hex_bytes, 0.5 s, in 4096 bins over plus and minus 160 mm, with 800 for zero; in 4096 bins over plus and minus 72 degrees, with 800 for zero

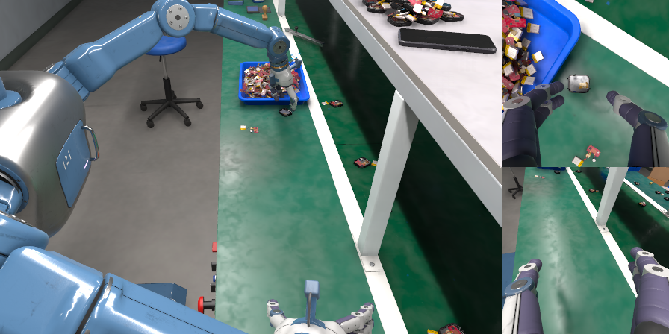R 105 549 340, 28 59 76, 96 -16 -23, 126, tips 0 -75 146, 12 74 147, -12 74 147. L 119 638 1192, 20 96 20, 53 7 -85, 63, tips 0 41 145, 12 -39 146, -12 -39 146. Camera 1448, 0 61 79, 100 0 0

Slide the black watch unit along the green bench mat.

8008008008008008000008008008008008008008008008008447708EC80E8117E27F1800800800800800800800800800
